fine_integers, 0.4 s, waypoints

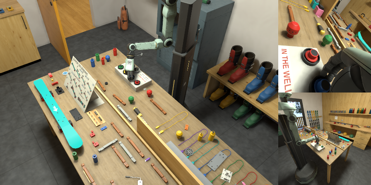R 200 373 899, 1 0 -100, -42 91 0, 51, tips 20 19 149, 31 90 150, 8 89 150, -13 51 68. Base. Camera -771 1651 2298, 40 -58 -71, -82 -57 0
20047,37255,89900,-6739,30555,-13,5104,1974,1920,14853,3061,9005,14967,815,8864,14953,-1344,5148,6756,0,0,0

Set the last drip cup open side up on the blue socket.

20062,37187,89931,-6919,30619,31,5854,1968,1459,14866,3082,9454,14981,815,9317,14966,-1340,5060,6749,-1,0,1
